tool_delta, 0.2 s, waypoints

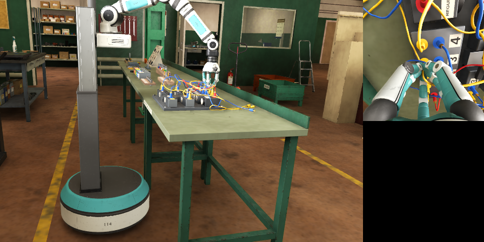R 191 290 1887, 0 100 0, -70 0 72, 4, tips 0 -11 148, 8 -5 145, 5 7 147, -6 8 147, -11 -4 146. Base. Camera 1259, 1 26 96, 100 -4 0

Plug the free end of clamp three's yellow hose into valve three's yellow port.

R500503502500500500516t500491498i512499502m507509499r495507500l492498501 B501500500
